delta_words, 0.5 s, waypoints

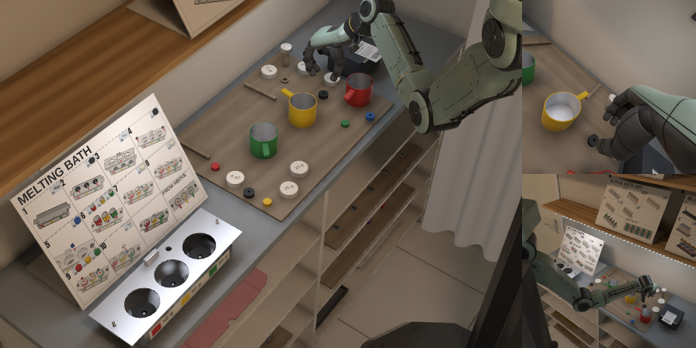R 171 1319 1638, 0 100 -1, -85 0 53, 38, tips 19 27 149, 31 84 150, 8 85 150, -14 49 79. Base. Camera 1422, 0 72 69, 100 0 0

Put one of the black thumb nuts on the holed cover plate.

R right 4 down 4 away 5 tipaway 0 close 1t500500500i500500500m500500500r500500499 B500500500
